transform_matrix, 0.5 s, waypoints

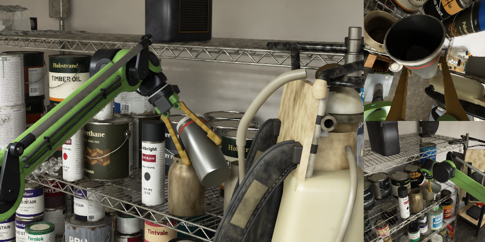R 748 46 1667, 39 -46 -80, 44 -67 60, 78. Camera -363 -938 1990, 72 68 -17, 69 -72 1
matrix: 0.811 0.440 0.386 0.748 0.583 -0.668 -0.463 0.046 0.054 0.600 -0.798 1.667; gripper: 0.078

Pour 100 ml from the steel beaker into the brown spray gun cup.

matrix: 0.806 0.455 0.378 0.755 0.591 -0.645 -0.485 0.039 0.023 0.615 -0.788 1.668; gripper: 0.069
